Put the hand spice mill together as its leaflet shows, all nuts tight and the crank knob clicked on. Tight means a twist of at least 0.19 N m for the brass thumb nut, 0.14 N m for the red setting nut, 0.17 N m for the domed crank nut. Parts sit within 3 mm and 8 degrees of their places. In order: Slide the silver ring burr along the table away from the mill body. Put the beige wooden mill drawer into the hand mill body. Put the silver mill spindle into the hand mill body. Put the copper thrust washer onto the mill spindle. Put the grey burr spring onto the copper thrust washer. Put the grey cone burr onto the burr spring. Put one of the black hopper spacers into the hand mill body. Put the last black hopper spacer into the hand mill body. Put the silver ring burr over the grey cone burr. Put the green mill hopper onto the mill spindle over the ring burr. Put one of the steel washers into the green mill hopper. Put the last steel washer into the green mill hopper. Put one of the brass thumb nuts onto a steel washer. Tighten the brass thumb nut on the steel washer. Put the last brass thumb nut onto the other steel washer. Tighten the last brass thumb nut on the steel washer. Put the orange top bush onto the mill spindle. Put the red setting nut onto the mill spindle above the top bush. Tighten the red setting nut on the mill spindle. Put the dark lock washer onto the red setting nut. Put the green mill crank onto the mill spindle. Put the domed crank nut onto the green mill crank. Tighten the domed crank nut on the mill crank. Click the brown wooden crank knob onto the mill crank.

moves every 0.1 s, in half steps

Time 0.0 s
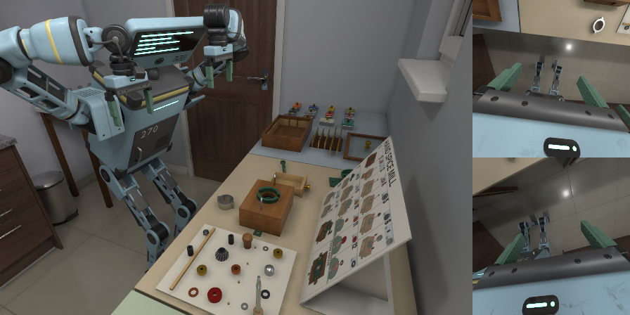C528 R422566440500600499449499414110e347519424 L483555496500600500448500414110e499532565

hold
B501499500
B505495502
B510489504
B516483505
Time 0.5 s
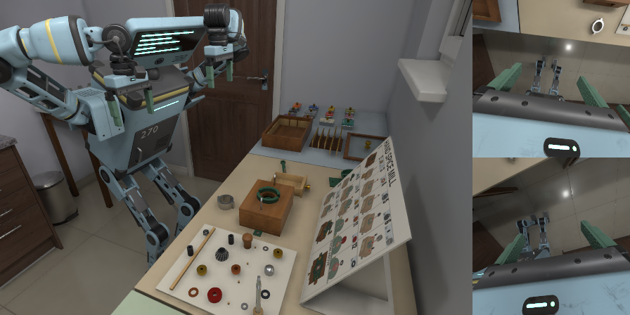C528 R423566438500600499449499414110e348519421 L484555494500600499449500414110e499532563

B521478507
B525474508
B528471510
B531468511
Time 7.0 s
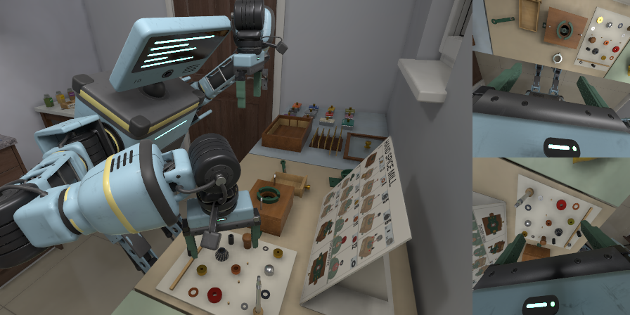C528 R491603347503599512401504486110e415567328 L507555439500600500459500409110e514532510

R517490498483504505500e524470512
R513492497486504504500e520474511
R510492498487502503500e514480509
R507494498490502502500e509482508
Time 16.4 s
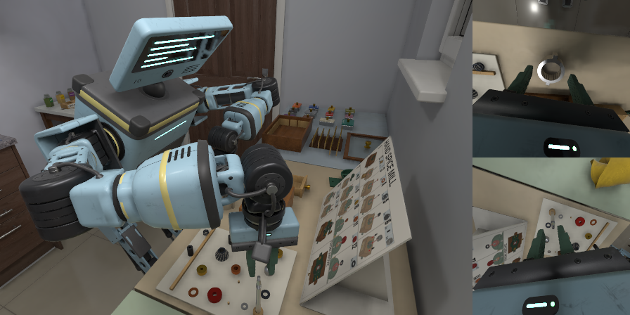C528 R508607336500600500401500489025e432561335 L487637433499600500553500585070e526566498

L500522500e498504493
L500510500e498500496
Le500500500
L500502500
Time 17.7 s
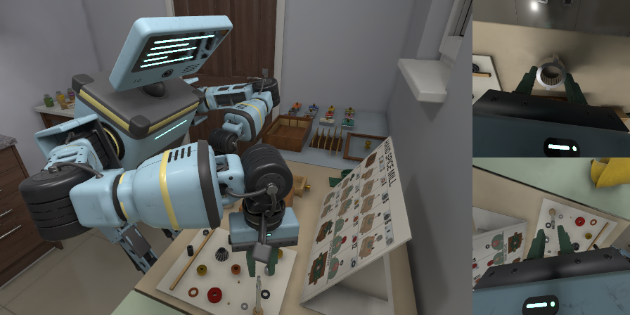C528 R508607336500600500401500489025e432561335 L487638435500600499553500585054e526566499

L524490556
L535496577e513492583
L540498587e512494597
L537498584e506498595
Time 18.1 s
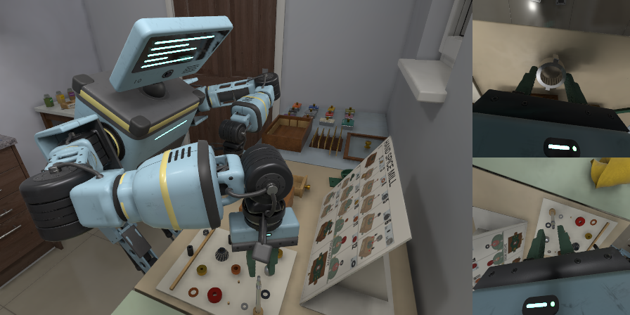C528 R508607336500600500401500489025e432562335 L495637452500600499553501585054e529564517

L532500572e500498582
R500500500 L521504548
L510510526
L505510509501500498500
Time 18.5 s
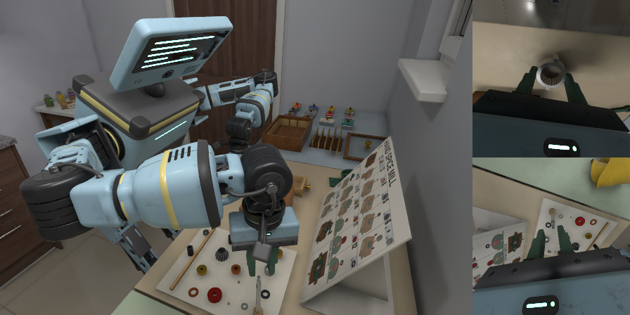C528 R508607336500600500401500489025e432562335 L499639461500600499553500585054e529565530

L502510501
L500508500
L500506500
hold
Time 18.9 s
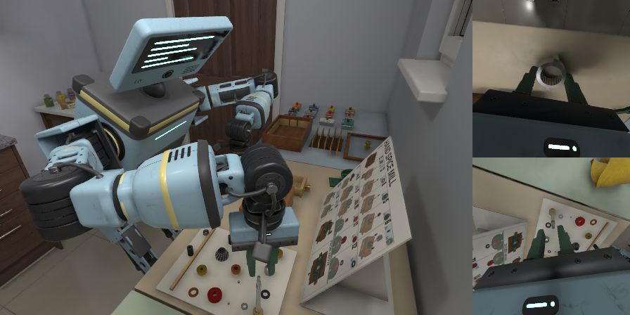C528 R508607336500600500401500489025e432562335 L499640461500600500553500585054e529566529

hold
hold
L500502500500500500515
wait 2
L500500500
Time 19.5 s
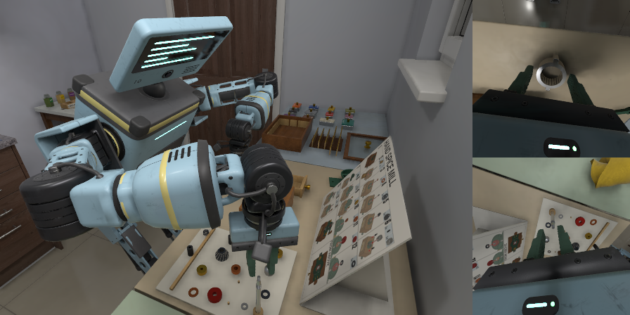C528 R508607336500600500401500489025e432562335 L499641461500600500553500585069e529566529

hold
hold
L500484500
L500464500
L501434498
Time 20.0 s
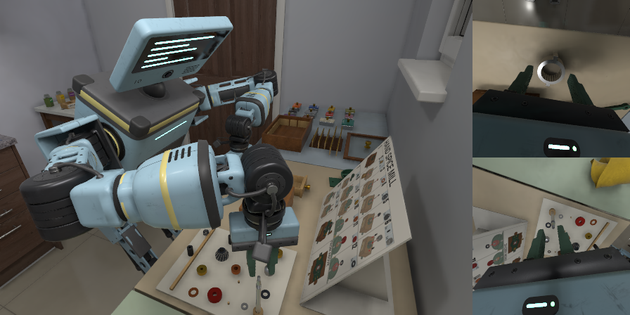C528 R508607336500600500401500489025e432562335 L499635461500600500553500585069e529564530

L507412498500500500540
L525404495500498500540e486452517
L548414492500496500535e486458520
L577440488502494501500e491476514
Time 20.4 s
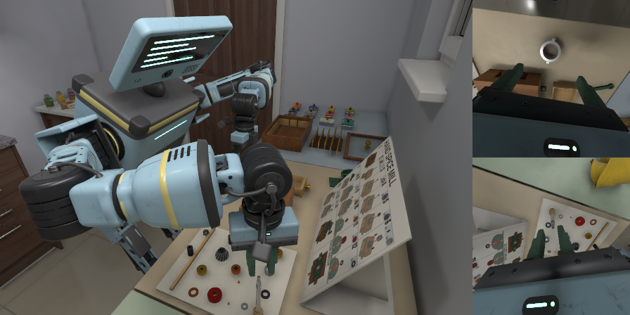C528 R508607336500600500401500489025e432561335 L506616460501600499551500586110e526555534

L598470484502494501500
L610490481500494500500
L612500483500494500500
L610502481500492500500e505510481
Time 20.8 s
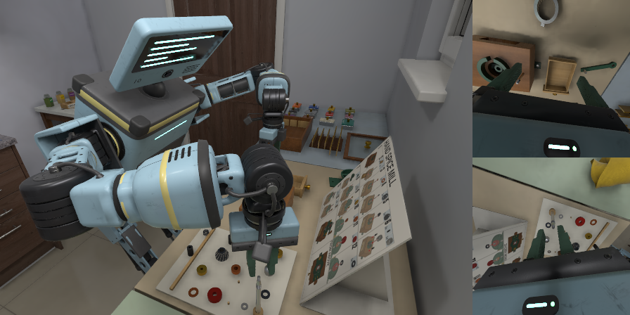C528 R508607336500600500401500489025e432561335 L529614456499600500547501588110e527557534

L610504481501492498500e505506468
L610504481500492497500e506510464
L606512483500494497500e507516459
L588534487501494498500e506524464
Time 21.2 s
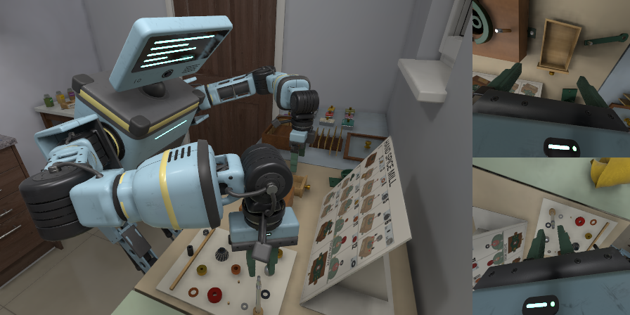C528 R508607336500600500401500489025e432561335 L552616452499600500542500591110e528559527

L563554489
L533558494
L513544497
L501524498
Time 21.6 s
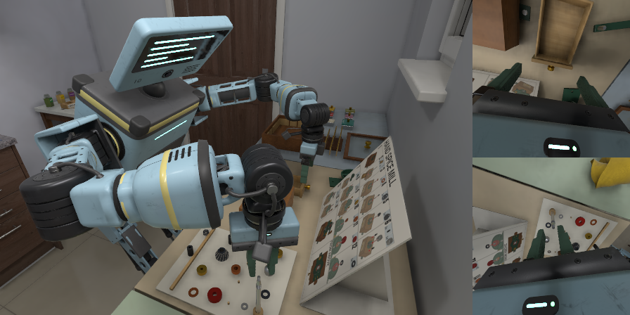C528 R508607336500600500401500489025e432561335 L558626451499600501541500591110e529565522

hold
hold
hold
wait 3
L502518501
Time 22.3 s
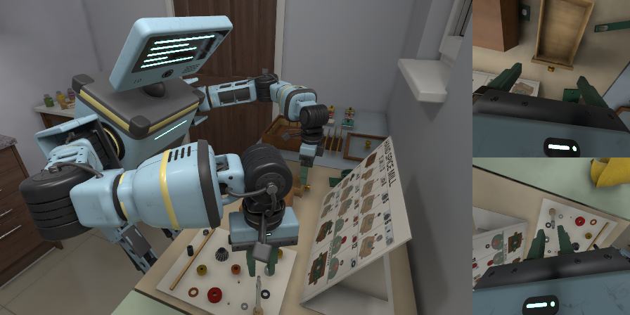C528 R508607336500600500401500489025e432561335 L558626451500600500541500591110e529566522

L504538501497498500500
L506562502e504524498
L504568501
L500556500
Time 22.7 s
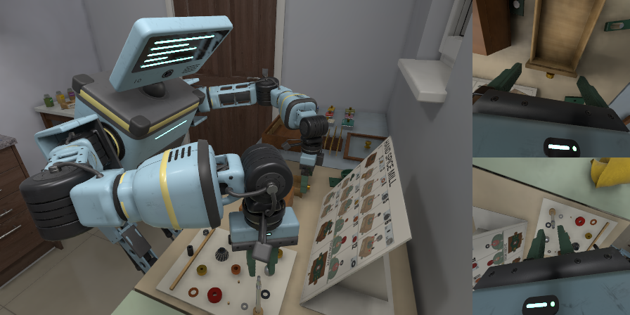C528 R508607336500600500401500489025e432561335 L559637451499600499541501591110e530571522

L500536500
L500516500
hold
hold
L500500500500500500477
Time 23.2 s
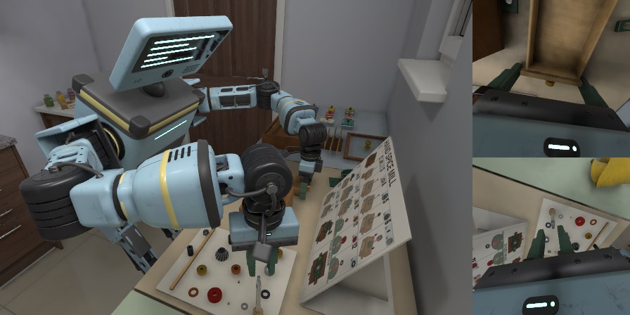C528 R508607336500600500401500489025e432561335 L559642451499600499541501591110e530573522

hold
hold
hold
hold
hold
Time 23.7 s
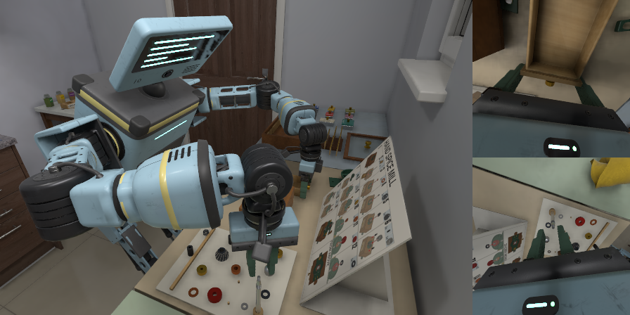C528 R508607336500600500401500489025e432561335 L559642451499600499540501591097e530573522

L500482500
L500458500
L500424500
Re500500500 L498398499500498500500e493450502
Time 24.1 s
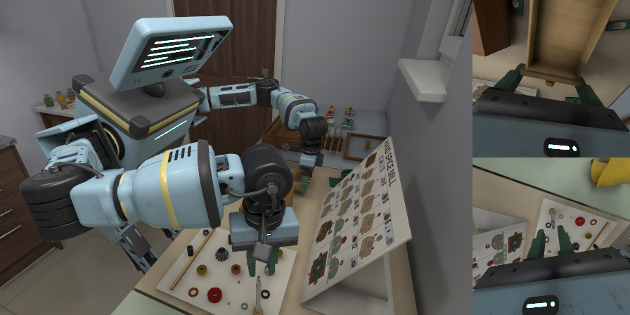C528 R508607336500600500401500489025e432561335 L559634451500600499541501591097e530570523

L493384497500492500500e491440498
L481388495500480500500e489442501
L458416494501452498500e487448510
L437446492500428497500e487450510
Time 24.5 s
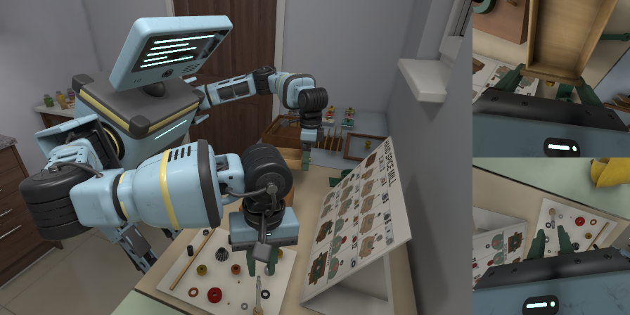C528 R508607336500600500401500489025e432561335 L555612450501600499523501597097e528558524

L422476491501418496500e487456507
L419490491501414496500e487462503
L419500491503412497500e488468496
L419500491501410498500e487466487
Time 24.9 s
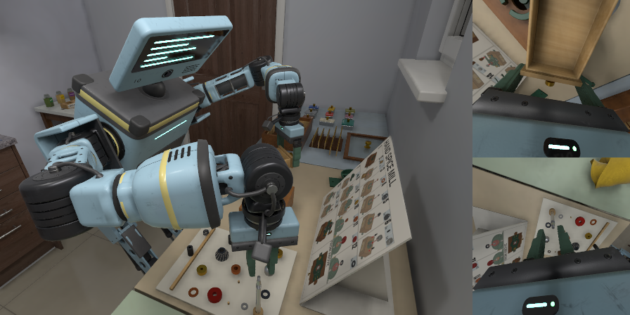C528 R508607336500600500401500489025e432561335 L538608448505600501462501592097e525549524

L418500490503410497500e485466480
L418498490503410497500e483464476
L414500492504408498500e481464469
L412498491504406501500e478460467
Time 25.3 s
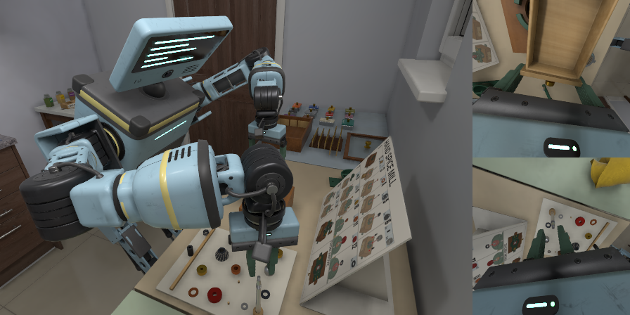C528 R508607336500600500401500489025e432561335 L520609447505600507413501549097e521541519

L412500491504406501500e476462465
L408498490504402501500e473462463
L405498490506400502500e471462466
L405498490505400504500e468462466
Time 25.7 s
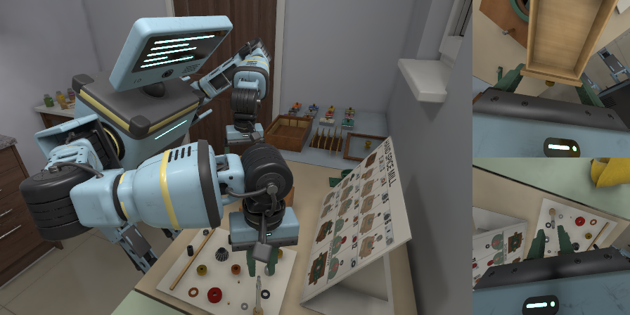C528 R508607336500600500401500489025e432561335 L500609445498599512402500479097e515532511

L406500488505402504500e464460471
L405500487505400504500e460460473
L408512487503404505500e467470474
L425540488502420504500e496504473
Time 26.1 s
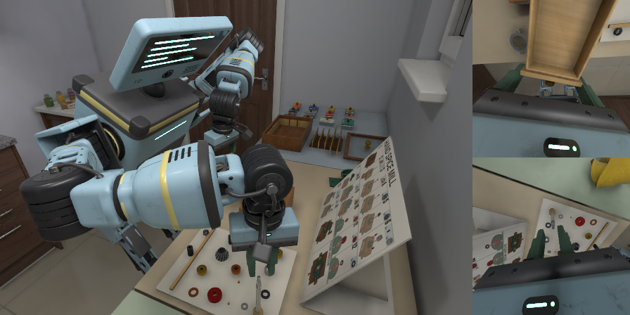C528 R508607336500600500401500489025e432562335 L480610442487599510440500420097e507524505

L445572492502440504500e526542467
L471598494500466503500e546576465
L490600497499486502500e541576466
L497580500e523552472
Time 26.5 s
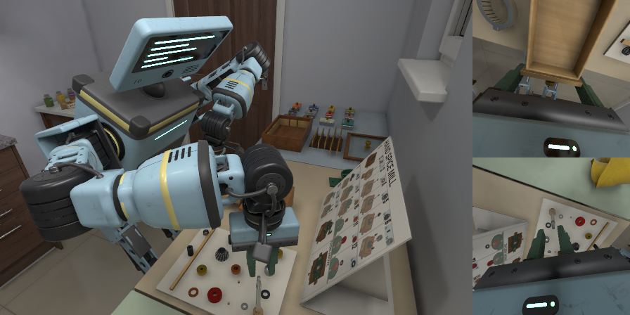C528 R508607336500600500401500489025e432562335 L472628441483598507466500406097e514537497

L500546500
L500520500
hold
hold
hold
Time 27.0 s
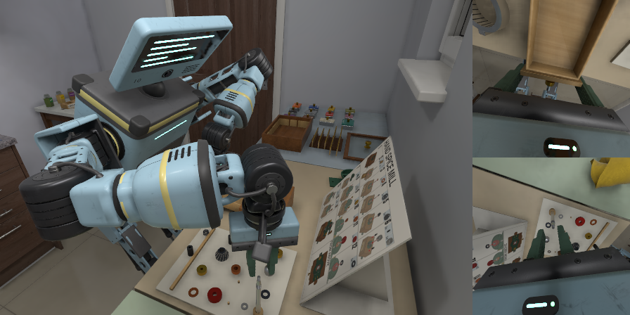C528 R508607336500600500401500489025e432561335 L472635441483598506466500406097e515540495

hold
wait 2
L510500498
L517502495501500498500
L518500494
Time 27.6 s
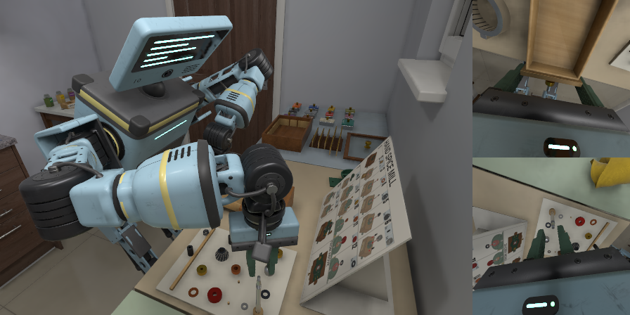C528 R508607336500600500401500489025e432561335 L474635440483598506466500406097e516541495

L515498491
L508494491
L502494491501502498500
L504498495498502496500
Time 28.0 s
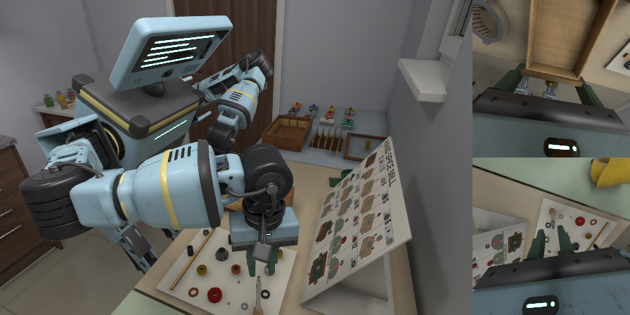C528 R508607336500600500401500489025e432561335 L476634439484598507466501406097e516542494

L507504498498504493500
L510506498496504492500
L510506498496504492500
hold
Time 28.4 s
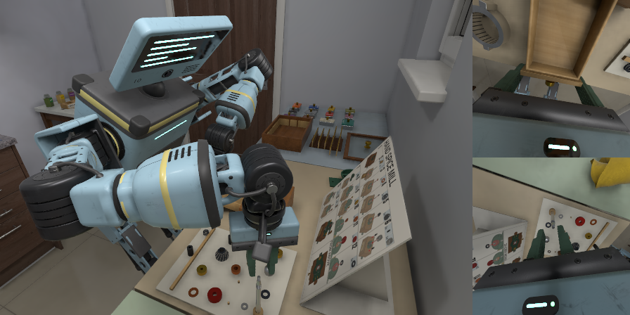C528 R508607336500600500401500489025e432561335 L478635439488599506464501407097e515541494

hold
hold
L508504499497504495500
L516512500495506491500
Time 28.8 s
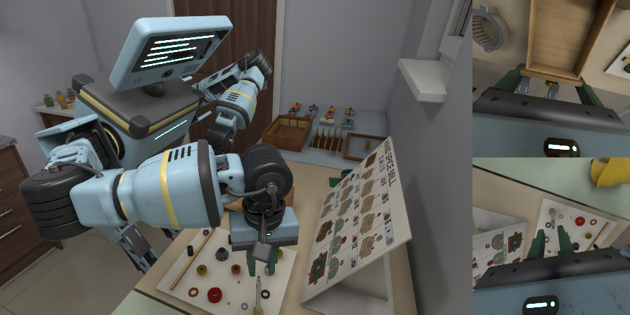C528 R508607336500600500401500489025e432561335 L479636439490599505463501407097e515540494

L521516499494508488500
L527516496494506488500e503506500
L541512487496504492500e517524508
L556508479498502496500
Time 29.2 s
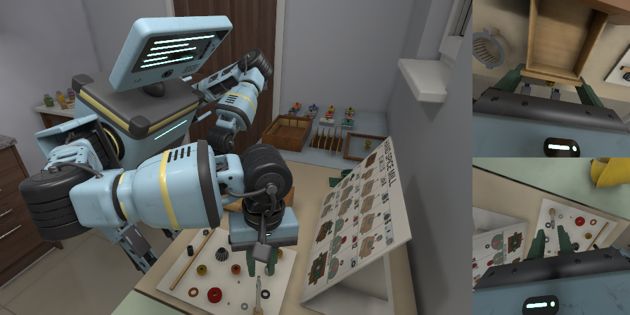C528 R508607336500600500401500489025e432561335 L485639437498600502459501409097e516542494

L564506475500500497500
L563504474
L559502475498500499500
L552504478
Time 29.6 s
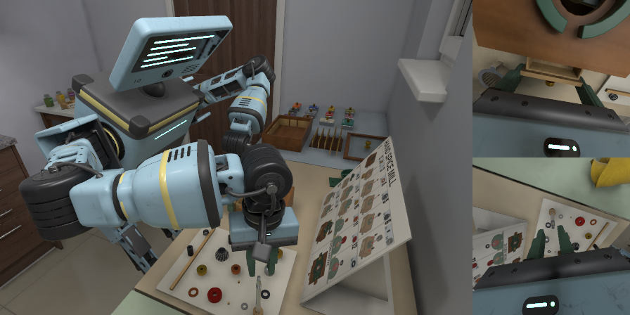C528 R508607336500600500401500489025e432561335 L498639432500600501459501409097e519547495

L539502483
L524502489e499504494
L512502494e498500496
L504500498500500500500
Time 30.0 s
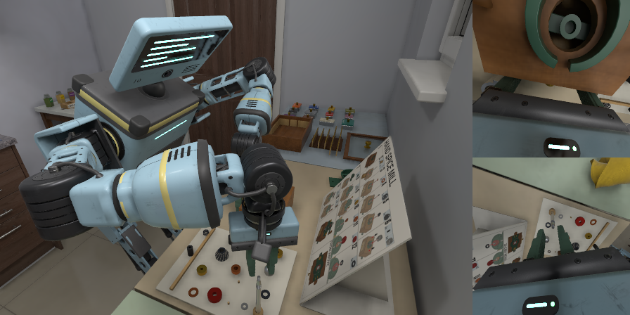C528 R508607336500600500401500489025e432561335 L503640429500600501459501409097e519548495

L504500498
hold
L504502498500500500513
hold
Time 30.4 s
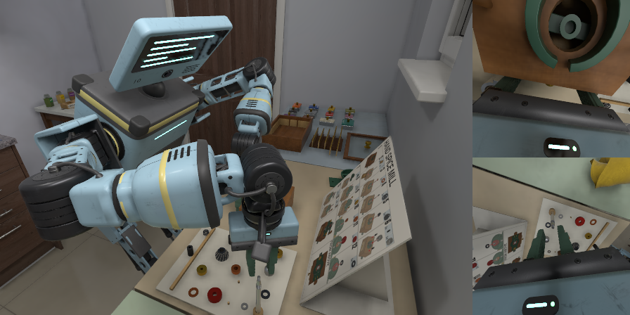C528 R508606336500600500401500489025e432561335 L503640429500600501459501409099e519548495

hold
hold
hold
hold
R498520499 L496484502
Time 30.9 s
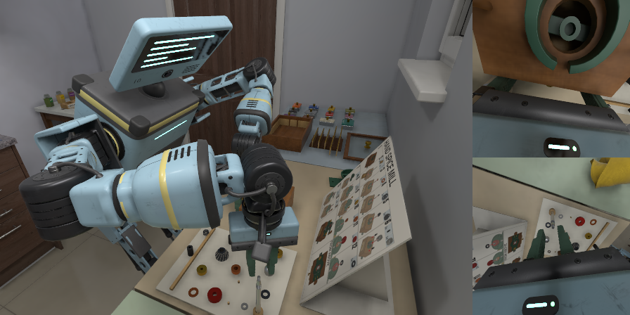C528 R508607336500600500401500489025e432561335 L504640429500600501459501409110e519548495

R495542496 L492466504
R493564497 L495440509500498500500
R494572498 L506422518500496500500
R497560500 L524426543500488500500e498458563
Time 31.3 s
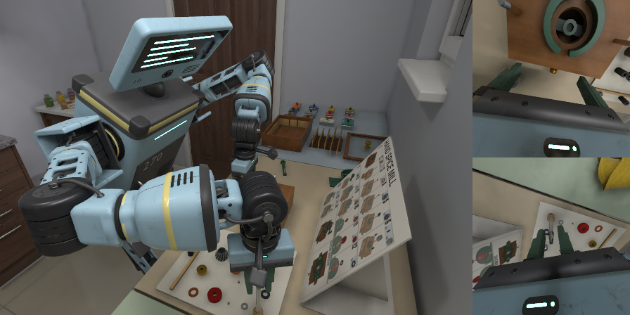C528 R507620336500600500401500490025e431567333 L504626432500600501462501408110e518542500

R500538500500500500475 L543442568500482500500e508474586
R500516500 L553450584500478500500e518500605
L555452588500476503500e517512612
L556452589500476500500e510518611
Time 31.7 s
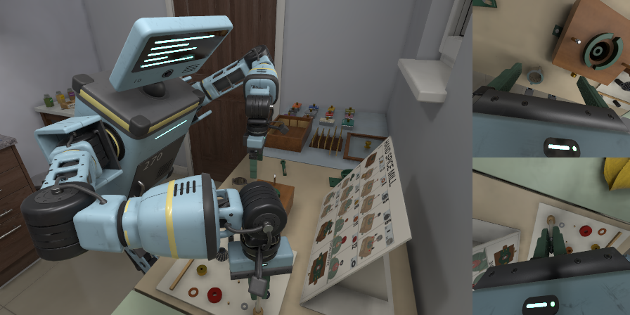C528 R507624336500600500401500490009e430569333 L515615450500600500478500403110e521540521

R500500500 L558452588500476500500e502520605
L556454589500476500500e493516600
L556452587500476500500e491522591
L555454588502476501500e488526585
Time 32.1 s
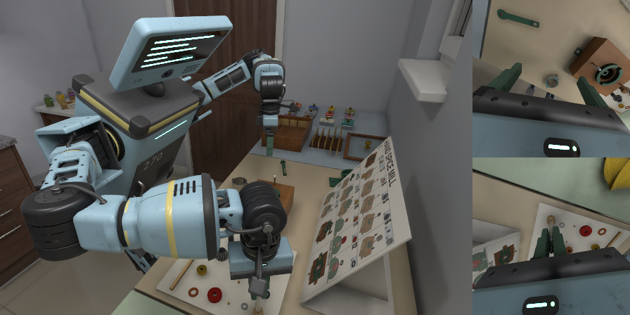C528 R507624336500600500401500490009e430569333 L527605469500600499495499400110e520545544

L556456587502476501500e488532575
L547464572501478498500e488526560
L537480556501484498500e488516544
L520504532501492498500
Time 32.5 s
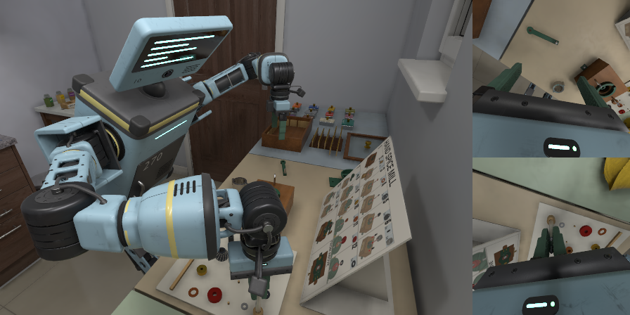C528 R507624336500600500401500490009e430569333 L536599483500600499509499400110e517550557

L508522512500496500500
L502520501
hold
L500500500
hold
R500496500
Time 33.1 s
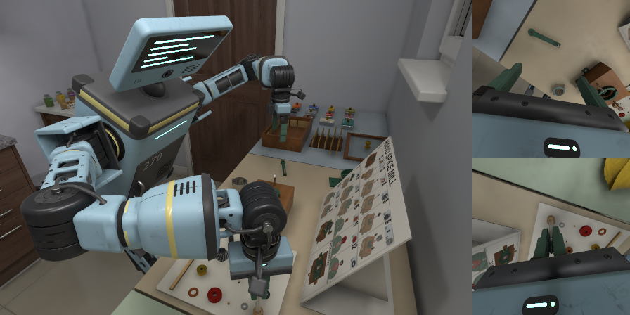C528 R507624336500600500401500490009e430569333 L537602484500600500510500401110e517552559

R500482500
R500462503e501478506
R502430510500496500500e504464508
R505408522500492500500e510456513
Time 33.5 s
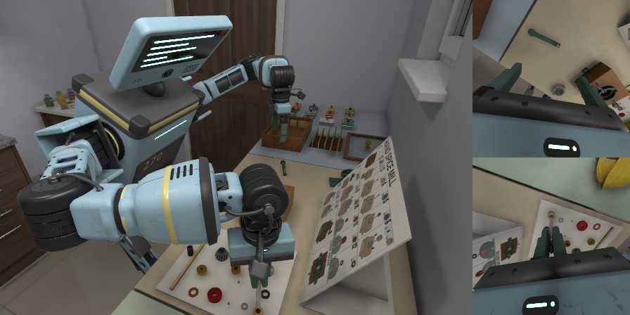C528 R507613337500600500401500488009e431565334 L537602484500600500510500400110e517551559

R508416553500482500500
R514438584500470500500
R518468605500462500500
R519488613502460501500
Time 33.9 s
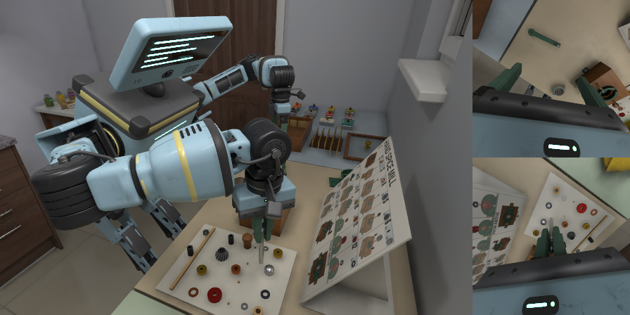C528 R510602355500600500406500466009e435559338 L537602484500600500510500401110e517552559

R519500616502460501500e543490530
R520502619500458500500e546488535
R520500619500458500500e550490540
R520500619502458501500e553494546
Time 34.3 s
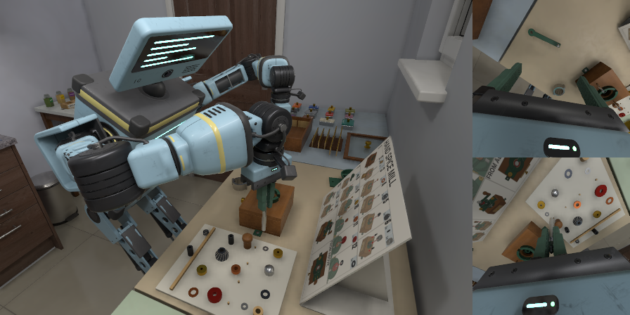C528 R514602380499600499421499439009e446557345 L537602484500600500510500401110e517552559

R520498619503460500500e552492550
R520500619501460498500
R518500618500458500500
R519500613502460501500
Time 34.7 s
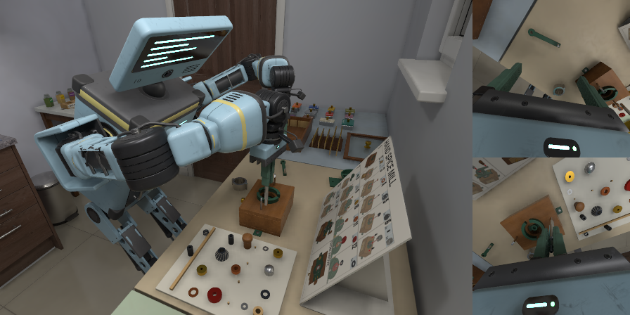C528 R518602406499600500444499417009e458556357 L537602484500600500510500400110e517552559

R516502601502464501500
R513508583501472498500e534498553
R508520550501482498500
R502528520
